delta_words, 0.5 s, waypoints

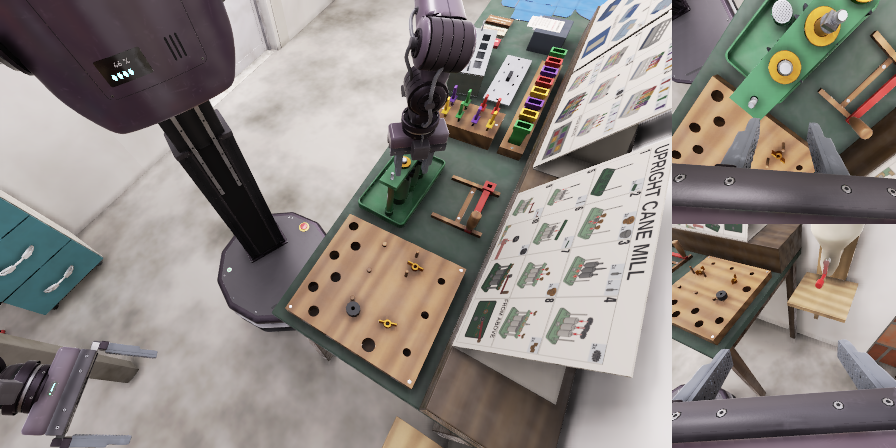R -372 553 26, 82 57 -4, -5 0 -100, 110. L 120 578 479, 0 100 0, 100 0 5, 49. Base. Camera 766, -8 86 51, 100 9 0

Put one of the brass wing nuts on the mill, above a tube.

R right 0 tipaway 0 L right 9 down 67 near 107 ccw 33 B500500500
